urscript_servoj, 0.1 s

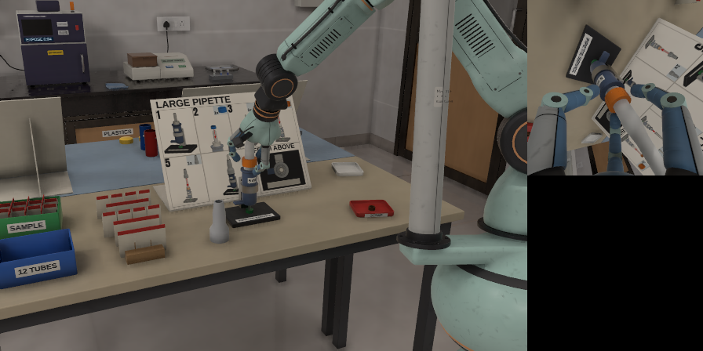R joints -66 28 104 -56 33 85, 293 497 154, 44 19 -88, 80 35 48, 51, tips 0 -34 146, 29 17 146, -29 17 146. Torso joints 220. Base. Camera -902 531 555, 94 -5 -35, -5 -100 1
servoj([-1.1446, 0.4927, 1.8131, -0.9767, 0.5753, 1.4876])
rq_move(163)
set_thumb([0.000, -0.034, 0.146])
set_index([0.029, 0.017, 0.146])
set_middle([-0.029, 0.017, 0.146])
set_torso([0.220])
set_base([0.000, 0.000, 0.0000])

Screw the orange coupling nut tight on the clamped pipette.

servoj([-1.0752, 0.4453, 1.8807, -0.8973, 0.3799, 1.0906])
set_thumb([0.000, -0.034, 0.147])
set_index([0.029, 0.016, 0.146])
set_base([0.000, 0.000, 0.0001])
